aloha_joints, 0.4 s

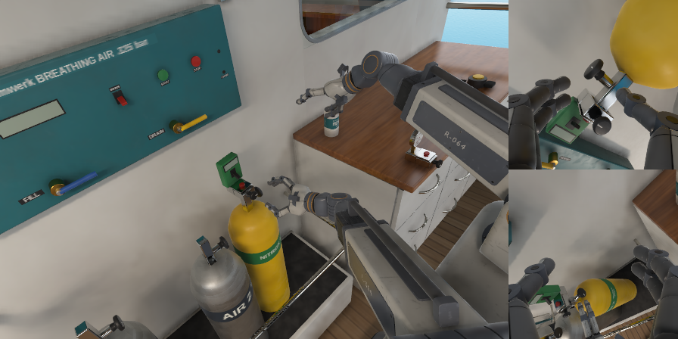R joints 18 102 18 24 -56 108, 647 -276 267, 77 10 -63, -37 -73 -58, 93, tips 0 -56 146, 12 55 146, -12 55 147. L joints -36 65 69 -93 -46 61, 638 -42 56, 94 21 -26, -33 70 -63, 53, tips 0 36 145, 12 -35 146, -12 -35 146. Torso joints 677. Camera 89 346 715, 66 -41 -63, -63 -76 -17
[-0.632, 1.134, 0.069, -1.619, -0.809, 1.072, 0.42, 0.000, 0.036, 0.145, 0.012, -0.035, 0.146, -0.012, -0.035, 0.146, 0.310, 1.787, 0.018, 0.412, -0.984, 1.878, 0.74, 0.000, -0.056, 0.146, 0.012, 0.055, 0.146, -0.012, 0.055, 0.147, 0.677]

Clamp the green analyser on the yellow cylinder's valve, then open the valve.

[-0.612, 1.149, 0.083, -1.547, -0.782, 1.701, 0.43, 0.000, 0.036, 0.145, 0.012, -0.035, 0.146, -0.012, -0.035, 0.146, 0.310, 1.787, 0.018, 0.412, -0.984, 1.878, 0.74, 0.000, -0.056, 0.145, 0.012, 0.056, 0.147, -0.012, 0.055, 0.147, 0.677]
